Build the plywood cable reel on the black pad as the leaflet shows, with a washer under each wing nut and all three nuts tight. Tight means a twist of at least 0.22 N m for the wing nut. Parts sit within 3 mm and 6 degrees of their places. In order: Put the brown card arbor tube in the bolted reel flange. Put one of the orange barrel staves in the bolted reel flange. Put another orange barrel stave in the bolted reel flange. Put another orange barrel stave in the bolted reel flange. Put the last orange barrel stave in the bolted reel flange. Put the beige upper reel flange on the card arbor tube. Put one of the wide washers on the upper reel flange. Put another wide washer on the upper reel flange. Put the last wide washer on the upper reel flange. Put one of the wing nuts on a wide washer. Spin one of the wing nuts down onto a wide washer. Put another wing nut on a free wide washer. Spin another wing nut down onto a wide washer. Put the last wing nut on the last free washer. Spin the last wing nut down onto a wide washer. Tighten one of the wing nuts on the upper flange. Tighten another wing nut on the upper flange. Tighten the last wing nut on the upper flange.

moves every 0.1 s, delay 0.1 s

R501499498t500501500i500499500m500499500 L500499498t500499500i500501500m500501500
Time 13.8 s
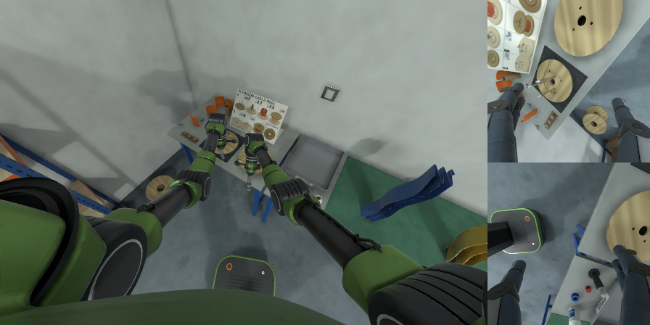C556 R509707366500600500515500599126t500425646i512574647m488574647e536626304 L472695414508588547486548413126t500575645i512426647m488426647e457632317

R508498506504505500500t500509500i500491500m500491500 L495500503504496499500t500491500i500509500m500509500
R519498517510513501500t500512500i500488500m500488500 L485501509509489497500t500488500i500512500m500512500
R534497525515522501500t500511500i500489500m500489500 L473503511513482494500t500489500i500511500m500511500
R549497527517528500500t500510499i500490499m500490499 L462505509515475493500t500489500i500511500m500511500
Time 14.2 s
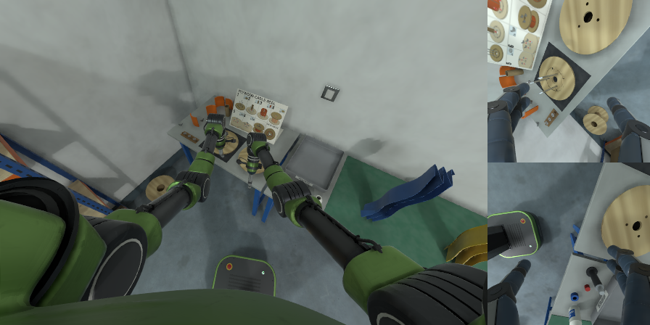C556 R512707369500600506523495597112t500435646i512564647m488564647e538628302 L470695416506585552493553415112t500566646i512436647m488436647e456633316

R563497523517534500500t500511500i500489500m500489500 L453505502514469491500t500489500i500511500m500511500
R573497517515538500500t500511500i500489500m500489500 L446506492513465489500t500489500i500511500m500511500
R583496506513542501500t500512500i500488500m500488500 L440507481510461487500t500489500i500511500m500511500
R589495495511545501500t500511500i500489500m500489500 L436508470507458486500t500489500i500511500m500511500
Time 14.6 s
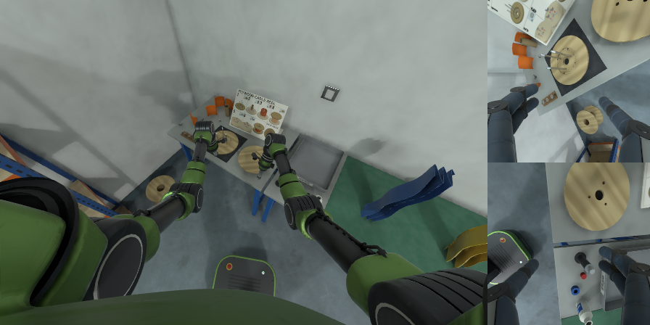C556 R532706378506597522557479580087t500447646i512551647m488551647e548637295 L454697417494576564526564427087t500553646i512448647m488448647e450640308

R592496481509547502500t500511500i500489500m500489500 L436508458504456484500t500489500i500511500m500511500
R591496467507548503500t500511500i500488500m500488500 L438508446501455483500t500489500i500512500m500512500
R587496453504548504500t500512500i500488500m500488500 L443508435498454482500t500489500i500512500m500512500
R582495441502548506500t500512500i500488500m500488500 L450508426495454481500t500488500i500512500m500512500
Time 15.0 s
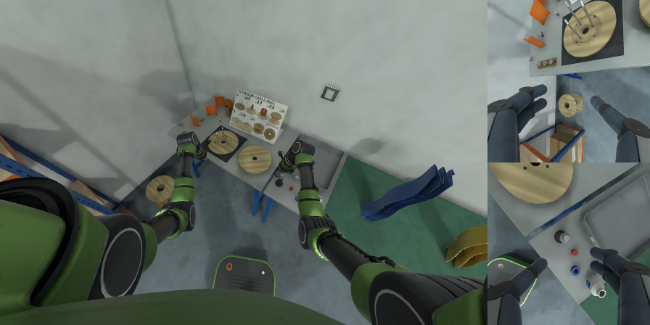C556 R562705372516595525589475538060t500461646i512538647m488538647e559646280 L433700404477576560567557453061t500540646i512461647m488461647e444648294

R572495431500547507500t500512500i500488500m500488500 L459509419493455479500t500488500i500512500m500512500
R562495424498545508500t500513500i500488500m500488500 L468509414491457479500t500487500i500513500m500513500
R550496420497543509500t500505499i500496499m500496499 L478509412489459478500t500496499i500503499m500503499
R539496418496541510500t500513496i500489497m500489497 L488508412488461478500t500487496i500510497m500510497
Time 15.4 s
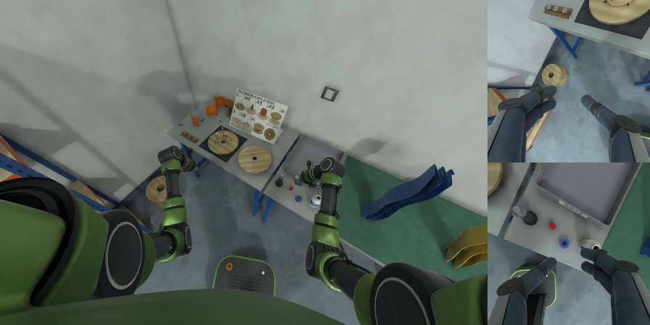C556 R587703348518597515597484483031t500476646i512524647m488524647e563655256 L418704375471588537594533495032t500525646i512476647m488476647e442655272

R527496419496538511500t500504499i500497499m500497499 L497508415487464479500t500496499i500503499m500503499
R517496422496535511500t500511497i500491498m500491498 L504507419487467479500t500488497i500510498m500510498
R509497429496532510500t500497502i500501502m500501502 L509507427487471481500t500502502i500500502m500500502
R503497436496529510500t500503500i500497500m500497500 L512506434488474482500t500495499i500503500m500503500
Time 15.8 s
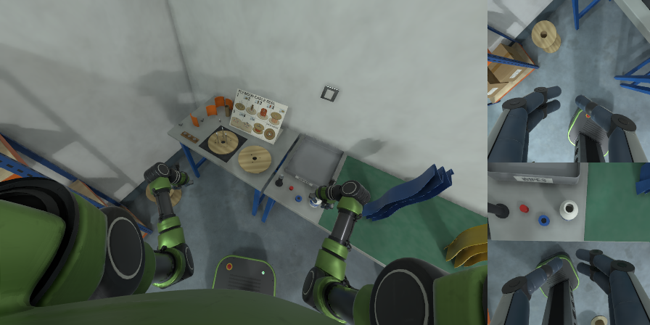C556 R594702325511599506586494449017t500484643i512518645m488518645e559657242 L418706351481597517596514525017t500517643i512482645m488482645e445657260

R498497445497525509500t500495502i500503501m500503501 L514506443489478484500t500505502i500497501m500497501
R495497454497521508500 L515505452491481486500
R495498467498515505500t500496501i500502501m500502501 L512504466493486490500i500498501m500498501
R496499481 L507502480
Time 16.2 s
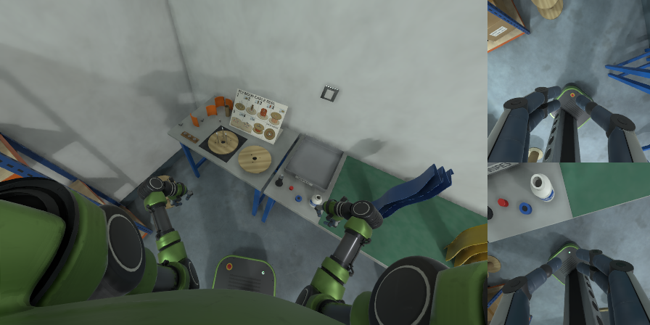C556 R593701308501600501569500428022t500480645i512519646m488519646e550657231 L423708333497600503588502547022t500520645i512481646m488481646e451657249

R498500491
hold
hold
hold
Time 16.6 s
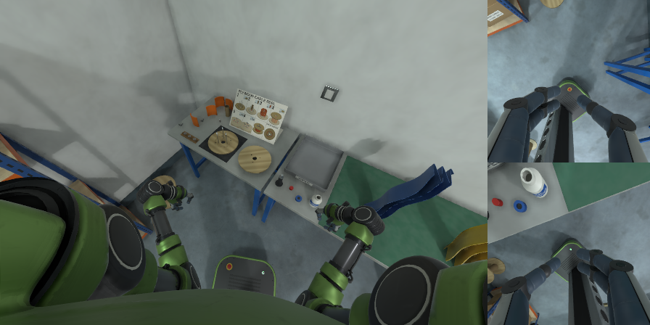C556 R592701305500600500566500424024t500479645i512520647m488520647e547656228 L424709330500600500586500551024t500521645i512480647m488480647e452657246

hold
L500499498
R500499497 L500499497
hold
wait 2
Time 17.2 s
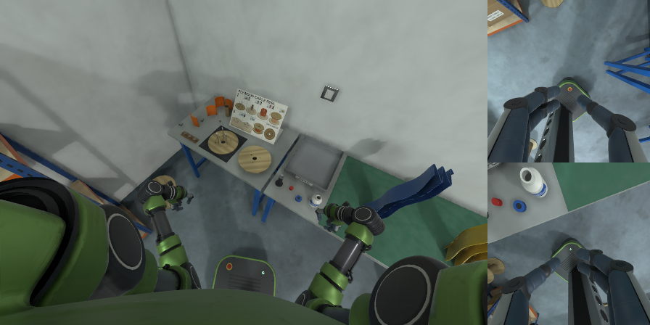C556 R592701305500600500566500425024t500479645i512520647m488520647e547656228 L424709329500600500586500551024t500521645i512480647m488480647e453657246

hold
B501501500
B504504499
B509507498
B514511497
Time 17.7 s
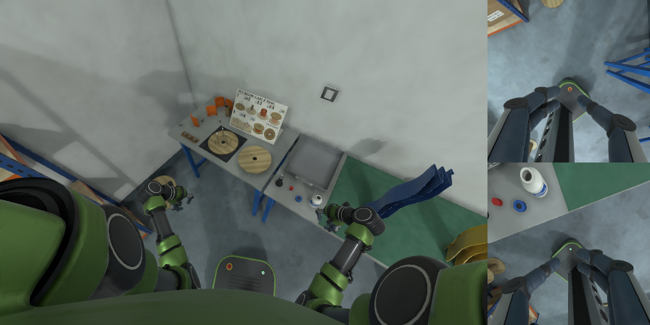C556 R592701305500600500566500425024t500479645i512520647m488520647e546656228 L424708330500600500586500551024t500521645i512480647m488480647e452657246

B518515496
B522519496
B527522495
B531525494
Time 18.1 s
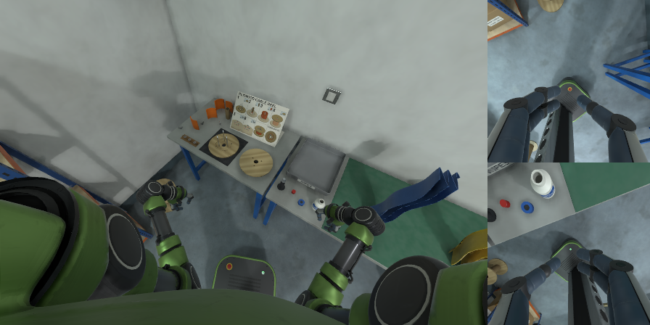C556 R592701305500600500566500425024t500479645i512520647m488520647e545656230 L424708330500600500586500551024t500521645i512480647m488480647e451657248

B534527493
B537530492
B541533491
B544536491
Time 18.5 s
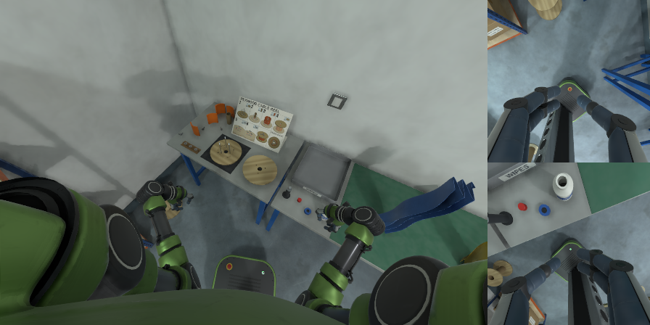C556 R592701305500600500566500425024t500479645i512520647m488520647e545656231 L424708330500600500586500551024t500521645i512480647m488480647e451657249

B546538491
B549540490
B552542490
B553543489
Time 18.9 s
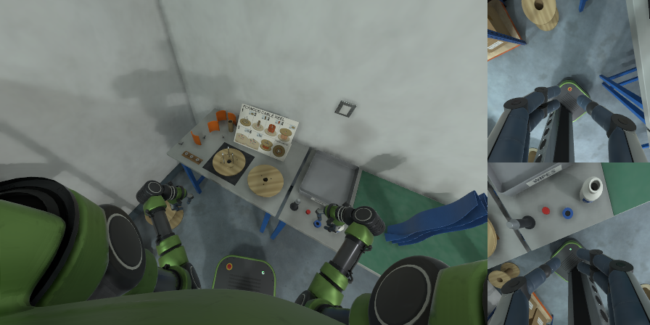C556 R592701305500600500566500425024t500479645i512520647m488520647e547656228 L424709330500600500586500551024t500521645i512480647m488480647e453656246

B554544489
B555545489
B556546489
B557546488
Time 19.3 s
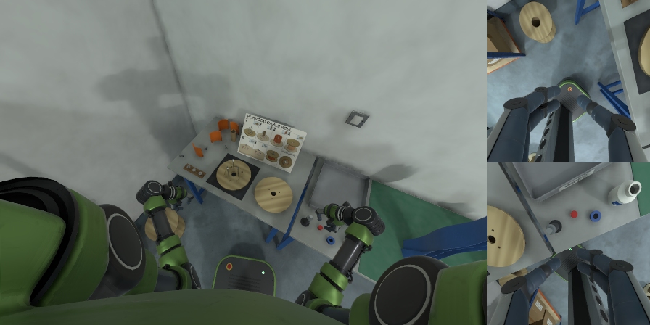C556 R592701305500600500566500425024t500479645i512520647m488520647e547656228 L424709329500600500586500551024t500521645i512480647m488480647e453656246

B557546488
B556545489
B556545489
B555544489
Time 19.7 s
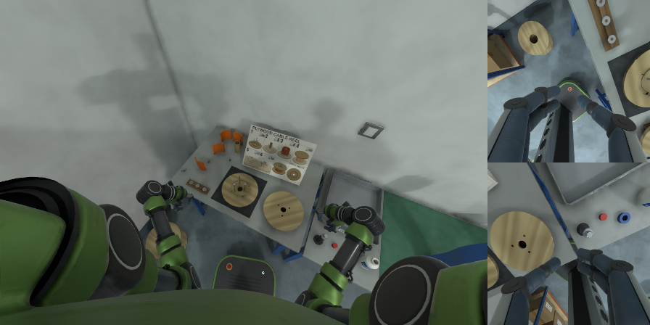C556 R593701304500600500566500425024t500479645i512520647m488520647e547656227 L424709329500600500586500551024t500521645i512480647m488480647e453656246

B553543489
B551541489
B549540490
B546538491
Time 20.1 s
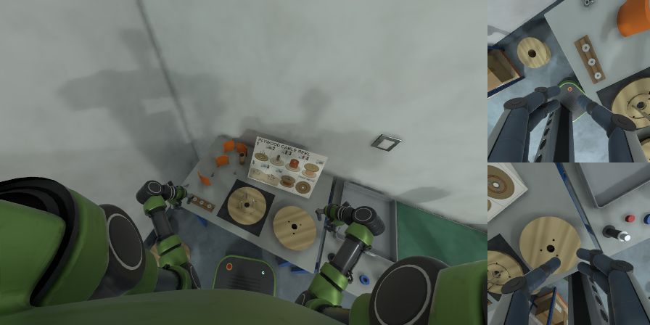C556 R593701304500600500566500425024t500479645i512520647m488520647e547656227 L424709329500600500586500551024t500521645i512480647m488480647e453656245

B543536491
B541533491
B538531492
B534528493
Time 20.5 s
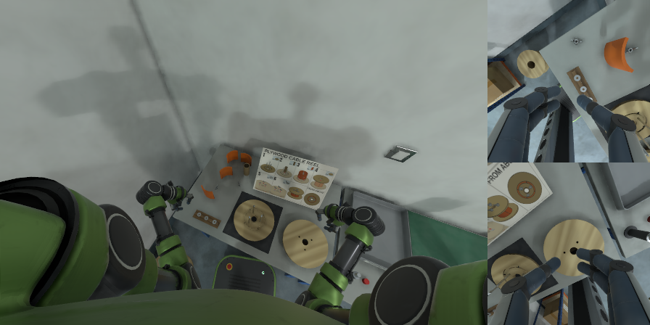C556 R593701304500600500566500425024t500479645i512520647m488520647e547656227 L424709329500600500586500551024t500521645i512480647m488480647e453656245

B530524494
B526521495
B522518496
B518515496
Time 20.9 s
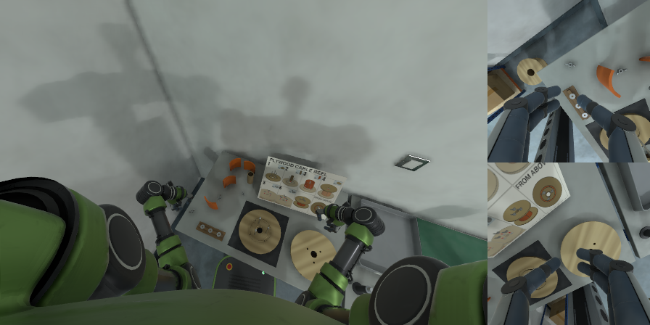C556 R593701304500600500566500425024t500479645i512520647m488520647e547656226 L424709329500600500586500551024t500521645i512480647m488480647e453656245

B513511497
B509507498
B505504499
B506503498
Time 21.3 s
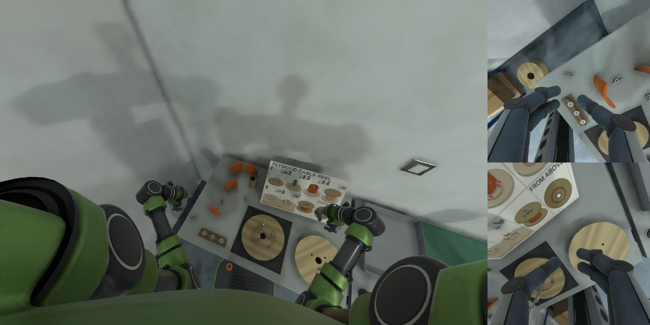C556 R593701304500600500566500425024t500479645i512520647m488520647e547656226 L424709329500600500586500551024t500521645i512480647m488480647e453656245

B516506495
B529510490
B539514486
B542515486
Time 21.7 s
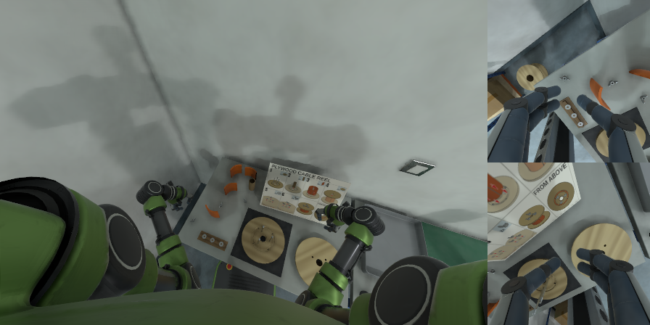C556 R592701306500600501566501425024t500479645i512520647m488520647e546656234 L424708331500600501586500551024t500521645i512480647m488480647e451657253

B538514488
B525509491
B510504496
hold
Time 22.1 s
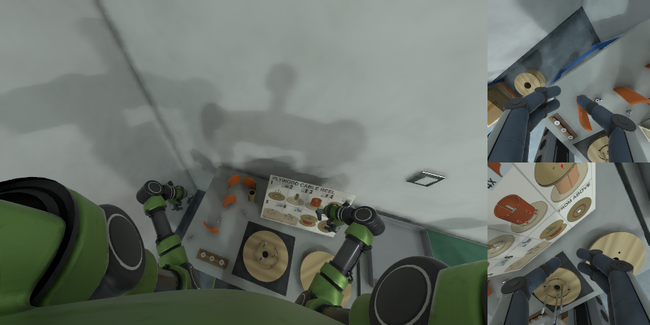C557 R593701302501600499566499425024t500479645i512520647m488520647e548656222 L425710327500600499586501551024t500521645i512480647m488480647e454656241

hold
hold
hold
hold
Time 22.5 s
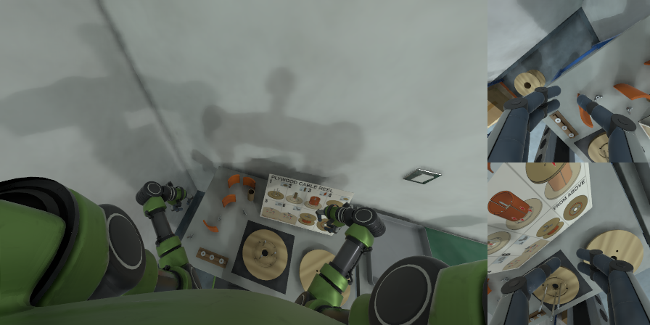C556 R592701305500600501566501424024t500479645i512520647m488520647e546656230 L424708330500600501586500551024t500521645i512480647m488480647e452657248

hold
hold
hold
hold
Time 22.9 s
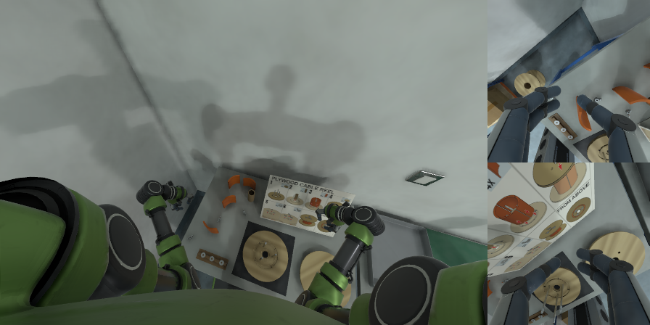C556 R593701304500600500566500425024t500479645i512520647m488520647e547656226 L424709329500600500586500551024t500521645i512480647m488480647e453656244

hold
hold
hold
L501500501t500499500i500501500m500501500
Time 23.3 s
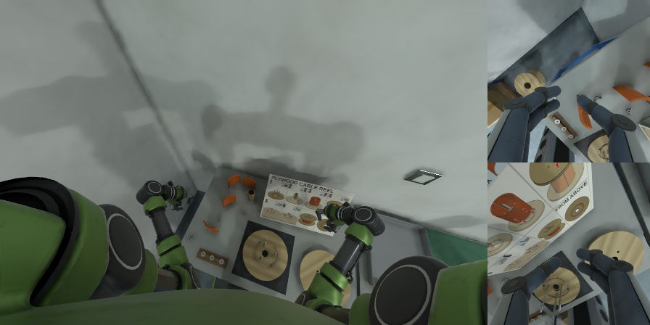C556 R592701305500600500566500425024t500479645i512520647m488520647e547656228 L424709330500600500586500551024t500521645i512480647m488480647e452657246

L507499502500501500500t500498499i500502499m500502499
L517498504500502500500t500491497i500508498m500508498
L532500509500504500500t500498499i500502499m500502499
L547503514500506500500t500492497i500507498m500507498
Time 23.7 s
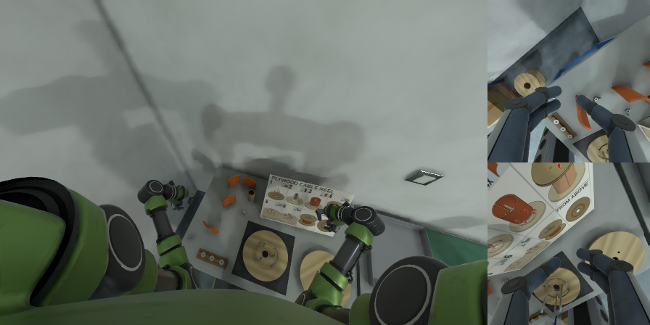C556 R592701304500600500566500425024t500479645i512520647m488520647e547656227 L426709330500600500586500550019t500518644i512482646m488482646e453656245

L561506519500508500500t500502502i500500501m500500501
L570507522501509499500t500498500i500502500m500502500
L575508524501510499500t500492497i500507498m500507498
L577508525501510499500t500502501i500499501m500499501
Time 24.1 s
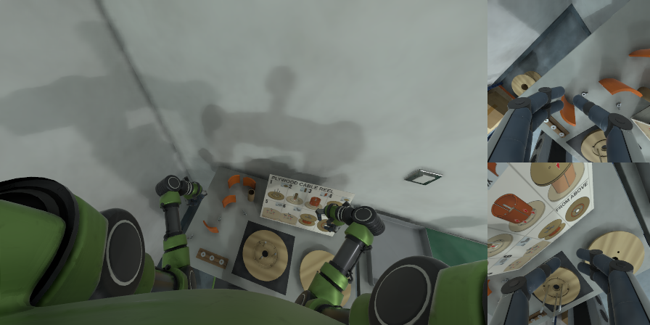C556 R592701305500600500566500425024t500479645i512520647m488520647e547656228 L443710336499600499590501544013t500515644i512485646m488485646e450657245

L578509525501510499500i500497501m500497501
L579509525501510499500i500495502m500495502
L579509525500510499500
L580508525500510499500
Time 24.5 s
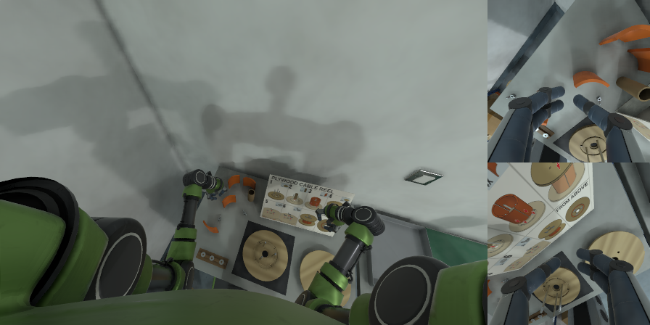C556 R592701305500600500566500425024t500479645i512520647m488520647e547656227 L471714345499600500595501532015t500517645i512485646m488485646e447657255

L579509525500510499500
L576512524501510498500
L565519520501509498500
L551526515501507498500
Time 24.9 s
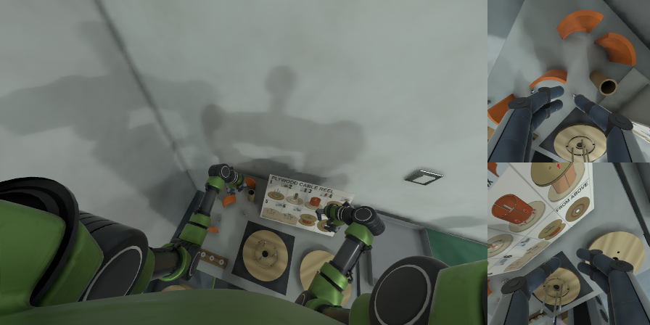C556 R592701304500600500566500425024t500479645i512520647m488520647e547656227 L493717352499600500597501522015t500517645i512484647m488484647e450656266

L532528509
L517525505
L506516502
L502508500
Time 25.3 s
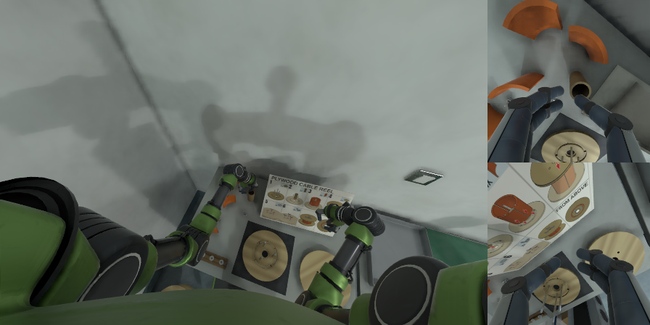C556 R592701304500600500566500425024t500479645i512520647m488520647e546656227 L506725356500600500599500517015t500517645i512484647m488484647e455655275

hold
L500501499500500500500
hold
hold
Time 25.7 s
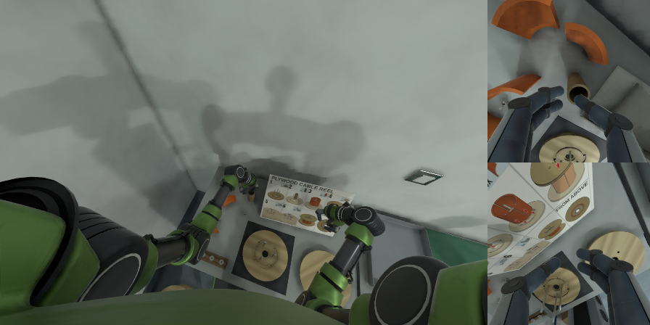C556 R592701304500600500566500425024t500479645i512520647m488520647e546656227 L507727356500600500599500516015t500517645i512484647m488484647e456654275

L499505499
L499510499
L500514499
L500514499
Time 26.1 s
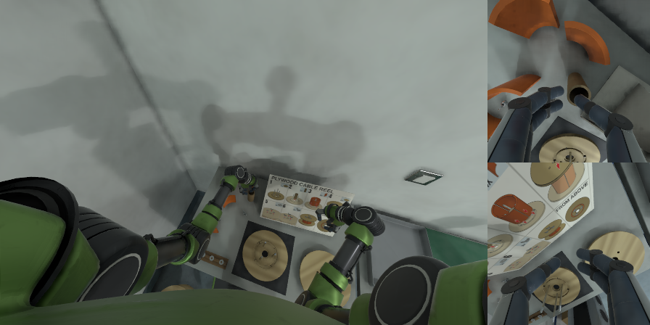C556 R592701304500600500566500425024t500479645i512520647m488520647e546656227 L507729356500600500599500516015t500517645i512484647m488484647e456654276

L500514499
L500512499
L499508499
hold
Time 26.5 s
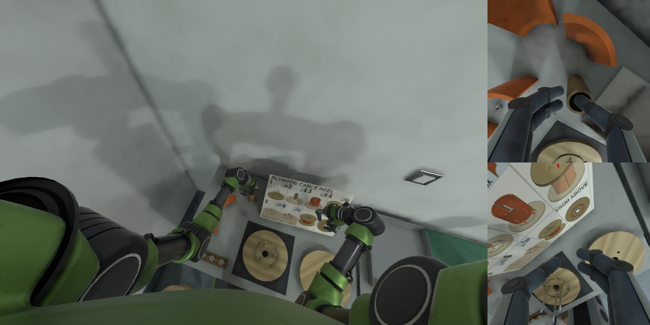C556 R592701304500600500566500425024t500479645i512520647m488520647e546656227 L507733356500600500599500516015t500517645i512484647m488484647e456654277

L499501499
hold
hold
Lt500496500i500505500m500505500
hold
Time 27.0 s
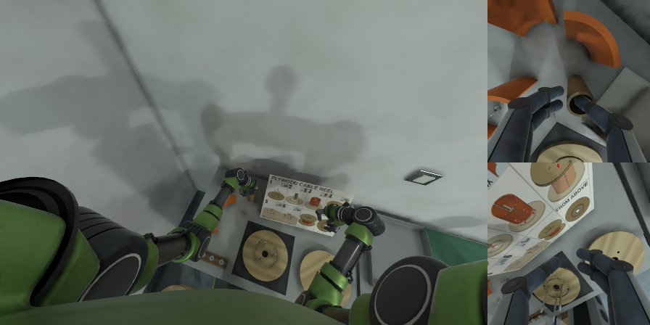C556 R592701304500600500566500425024t500479645i512520647m488520647e546656227 L507735356500600500599500516015t500517645i512484647m488484647e456654277

Lt500496500i500505500m500505500
Lt500496500i500505500m500505500
Lt500496500i500505500m500505500
Lt500496500i500505500m500505500
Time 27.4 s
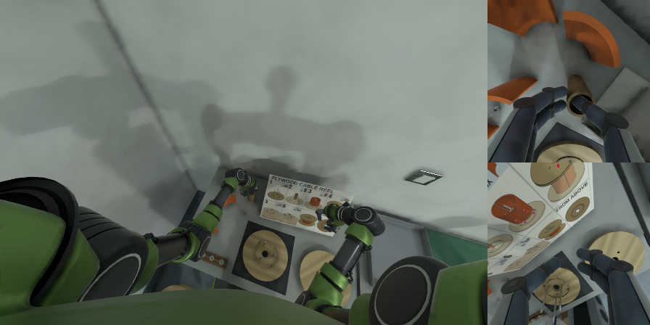C556 R592701304500600500566500425024t500479645i512520647m488520647e546656227 L507735356500600500599500516003t500511645i512491647m488491647e456654277

Lt500496500i500505500m500505500
Lt500495500
Lt500498499i500502499m500502499
Lt500495497i500504497m500505497
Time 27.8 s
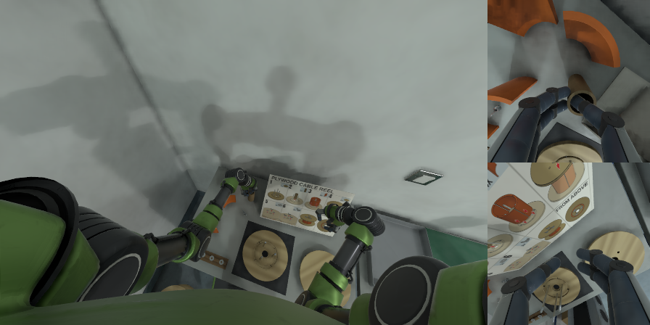C556 R592701304500600500566500425024t500479645i512520647m488520647e546656227 L507735356500600500599500516000t500509646i512494647m488494647e456654277

Lt500492495i500507496m500508496
hold
L500494500t500491497
L500484500t500492497
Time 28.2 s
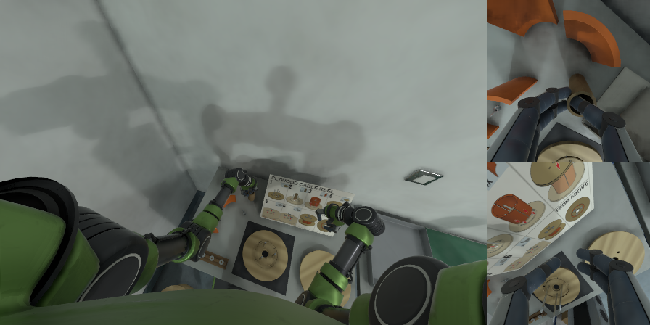C556 R592701304500600500566500425024t500479645i512520647m488520647e546656227 L507734356500600500599500516000t500508645i512495646m488494647e456654277

L499468499
L499451496500501500500
L499443483500504500500
L499447461500508500500
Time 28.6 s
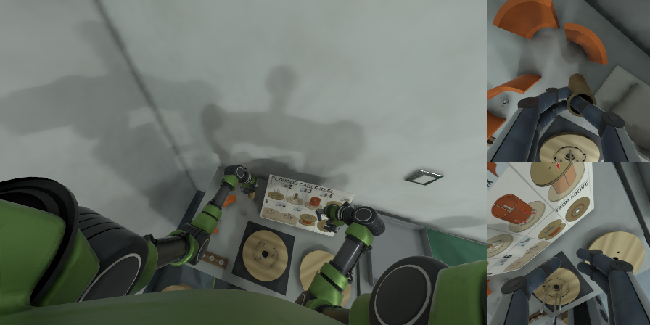C556 R592701304500600500566500425024t500479645i512520647m488520647e546656227 L507724356500600500599500516000t500508645i512495646m488494647e456655275

L498461439500512500500
L498477423500515501500
L498490414499517501500
L498497411499518500500
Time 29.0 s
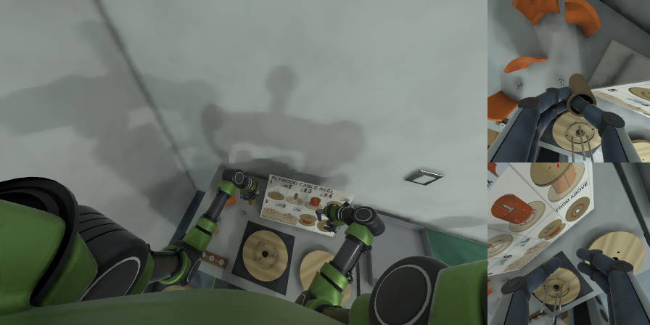C556 R592701304500600500566500425024t500479645i512520647m488520647e546656227 L507712338500600501600500503000t500508645i512495646m488494647e450657262

L498499410499518500500
L498500410499518500500
L502500411499518500500
L507500412499517500500
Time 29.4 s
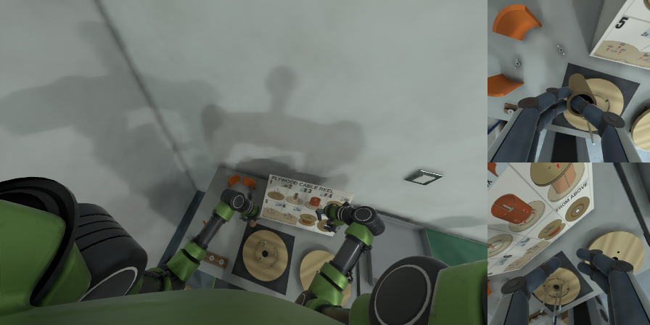C556 R592701305500600500566500425024t500479645i512520647m488520647e547656228 L507712309500600501599501483000t500508645i512495646m488494647e439656244

L521502420499514500500
L540505435499510500500
L548517454
L543533472499502499500
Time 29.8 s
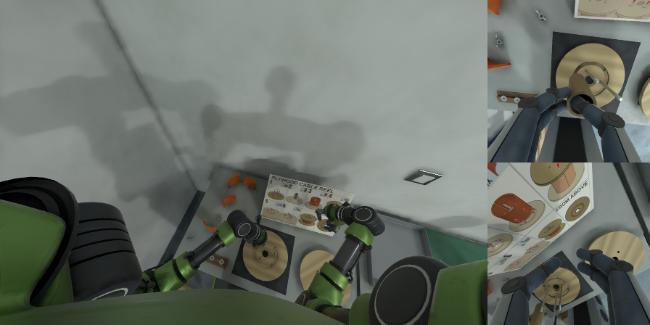C556 R593701305500600500566500425024t500479645i512520647m488520647e547656228 L515713286499600501595501469000t500508645i512495646m488494647e427654241

L530542485
L517539493
L507528496
L502516498
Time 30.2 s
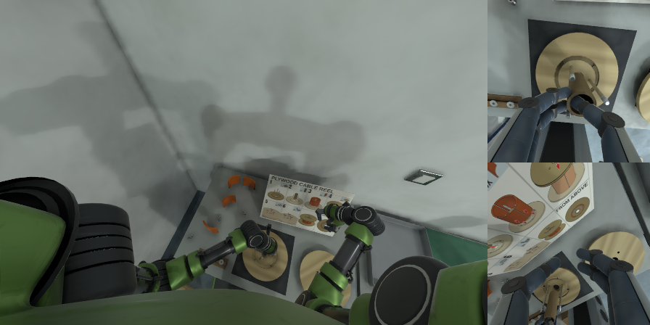C556 R592701305500600500566500425024t500479645i512520647m488520647e546656227 L523724280499600500595501468000t500508645i512495646m488494647e430655247

hold
hold
hold
hold
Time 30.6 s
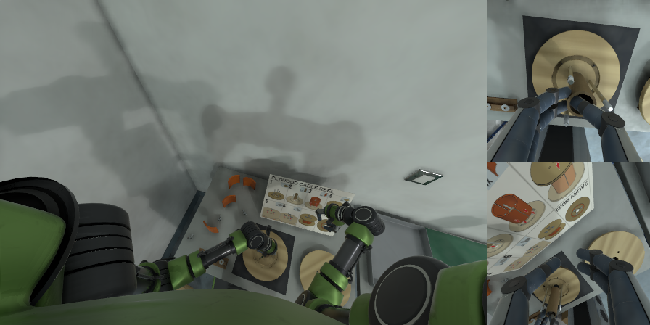C556 R592701305500600500566500425024t500479645i512520647m488520647e547656228 L524727280500600500595500468000t500508645i512495646m488494647e432656248

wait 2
L500504499500500501500
L500509499499500503500
L500511500
L500511500
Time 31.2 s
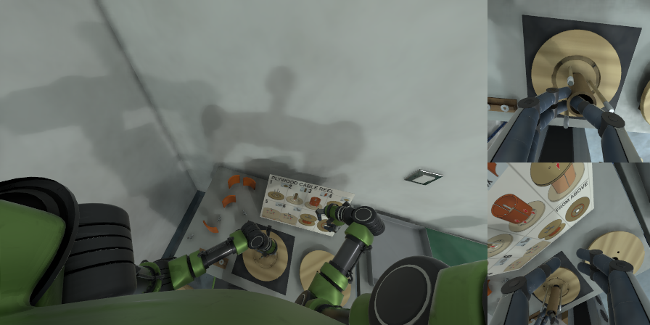C556 R592701305500600500566500425024t500479645i512520647m488520647e547656228 L524729280499600500595501468000t500508645i512495646m488494647e432656248

L500510500500500501500
L500508499
hold
L499503499t500492496i500505498m500508496
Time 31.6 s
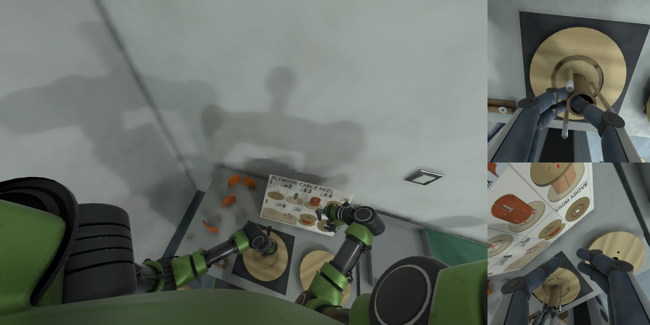C556 R592701305500600500566500425024t500479645i512520647m488520647e546656228 L524732280497600499595503468000t500508645i512495646m488494647e434656249

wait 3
Lt500496498i500503499m500504498
Lt500500501i500501500m500500501
Lt500502500i500498500m500499500
Lt500503500i500497500m500497500
Lt500504500i500496500m500496500
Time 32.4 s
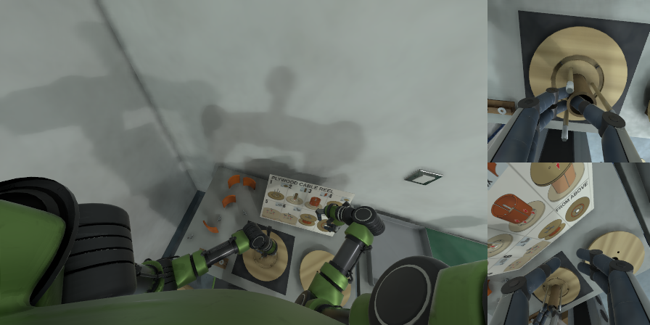C556 R592701305500600500566500425024t500479645i512520647m488520647e547656228 L524733280497600499595503468000t500509645i512494646m488493647e434656249

Lt500506500i500492500m500492500
hold
hold
Lt500502501m500498500
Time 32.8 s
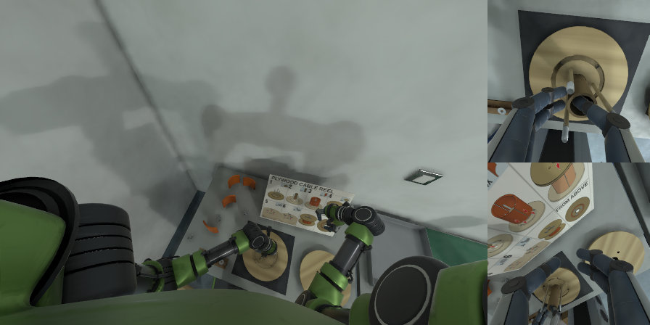C556 R592701305500600500566500425024t500479645i512520647m488520647e547656228 L524733280497600499595503468011t500515645i512487646m488486647e434656249

Lt500502501
R496499501500498500500 L500494499
R490498504500493500500 L500484500
R479498510500485500500 L498471505
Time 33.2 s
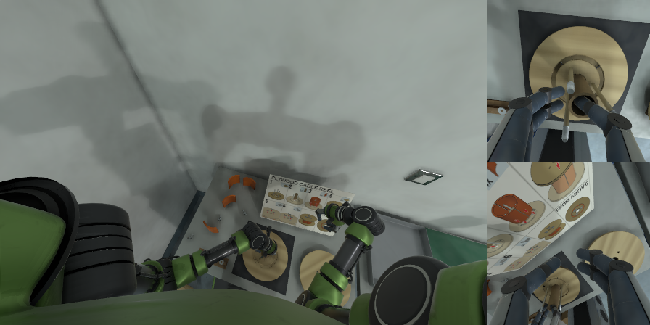C556 R592701305500600500566500425024t500479645i512520647m488520647e547656228 L524732280497600499595503468014t500516646i512486646m488485647e434656249

R466500516501477500500 L494458513500501500500t500499500
R454503522501468501500 L486458529500502500500
R445504527501462501500 L477470548500504500500
R440505530501458501500 L469484564500505500500
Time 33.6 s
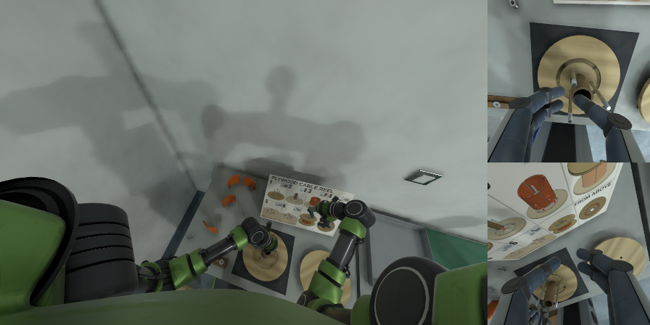C556 R583701309500600500581500441024t500479645i512520647m488520647e549656228 L523722284497600499594503467014t500516646i512486646m488485647e433656248

R436506531501456501500 L465493573500506499500
R435506532501455501500 L463497576501506499500
R435506532502455502500 L463499577501506500500
R435506532502455502500 L462500577501506500500
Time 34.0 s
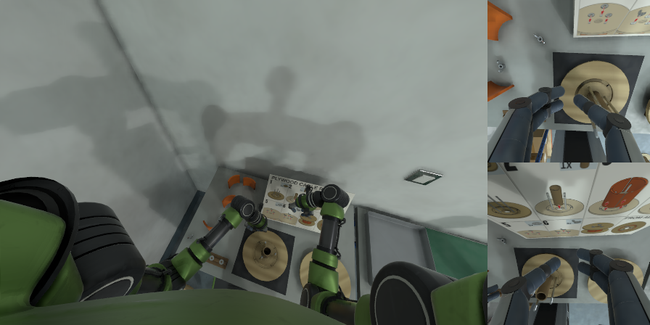C556 R561704321500600501600500491024t500479645i512520647m488520647e556657237 L511718309498600499592501461013t500516646i512486646m488485647e443657250

R434506532502455502500 L462500578501507500500
R435506532504456501500 L462500578501507500500
R435505531507458501500 L462499578501507500500
R440505530511459500500 L462499578500506500500
